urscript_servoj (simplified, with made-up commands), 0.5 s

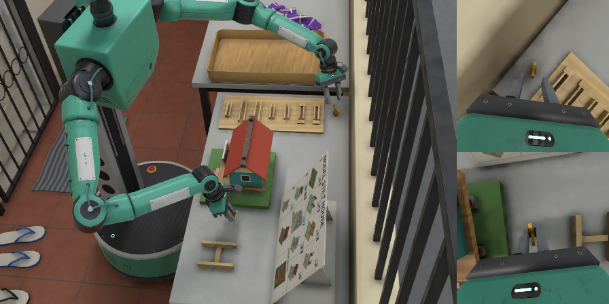R joints 44 56 -66 108 -129 66 35, 568 -292 42, 33 9 -94, 28 -96 0, 15. L joints 66 40 -74 57 -92 60 -36, 777 346 67, 26 -29 -92, -73 -68 1, 38. Torso joints 660. Base. Camera 1069 -1310 1595, -29 61 -74, 94 34 -8
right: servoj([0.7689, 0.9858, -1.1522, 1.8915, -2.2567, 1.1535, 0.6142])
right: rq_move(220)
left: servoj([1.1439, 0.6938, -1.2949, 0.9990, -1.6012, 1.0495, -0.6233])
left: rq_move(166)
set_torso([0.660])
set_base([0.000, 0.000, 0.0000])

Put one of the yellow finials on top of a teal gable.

right: servoj([0.9230, 1.0244, -1.0935, 2.0220, -2.1182, 1.3478, 0.6733])
right: rq_move(254)
left: servoj([1.1448, 0.6942, -1.2950, 0.9999, -1.6014, 1.0504, -0.6225])
set_base([0.000, 0.000, -0.0003])
